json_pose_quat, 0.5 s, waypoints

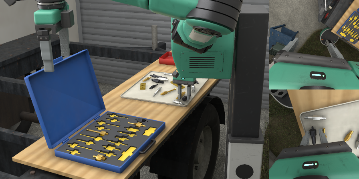R 122 -480 25, 0 5 -100, 96 -29 -1, 34. L 389 559 550, 0 0 -100, 0 -100 0, 110. Base. Camera 64 1437 827, 15 -92 -37, -99 -15 -4
{"right": {"position": [0.122, -0.480, 0.025], "rotation": [0.020, -0.804, -0.594, -0.016], "gripper": 0.034}, "left": {"position": [0.389, 0.559, 0.550], "rotation": [0.000, 1.000, 0.000, -0.001], "gripper": 0.110}, "base": [0.000, 0.000, 0.000]}

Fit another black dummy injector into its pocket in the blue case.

{"right": {"position": [0.123, -0.481, 0.023]}, "left": {"rotation": [0.000, 1.000, 0.000, 0.000]}, "base": [0.000, 0.000, 0.001]}
